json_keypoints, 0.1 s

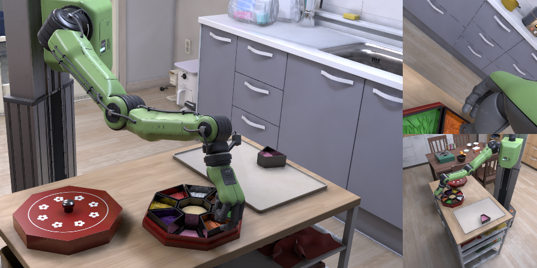R 653 -460 61, -21 2 -98, 77 -62 -17, 16, tips 15 31 124, 24 62 125, 7 63 125, -10 40 66. Base. Camera 914 -1614 788, -25 88 -39, 95 29 5
{"arm": {"points": [677.5, -462.0, 178.3, 638.6, -448.7, 64.1, 666.4, -471.2, 57.8], "thumb": [15.1, 31.0, 124.4], "index": [24.1, 62.1, 125.1], "middle": [6.7, 62.7, 125.1], "ring": [-9.9, 40.4, 65.6]}, "base": [0.0, 0.0, 0.000]}

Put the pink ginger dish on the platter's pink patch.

{"arm": {"points": [681.8, -451.4, 192.7, 641.1, -439.4, 79.0, 669.5, -460.8, 72.3], "thumb": [15.2, 30.8, 124.4], "index": [24.0, 61.4, 125.0], "middle": [6.7, 62.2, 125.1], "ring": [-9.9, 39.7, 65.2]}}
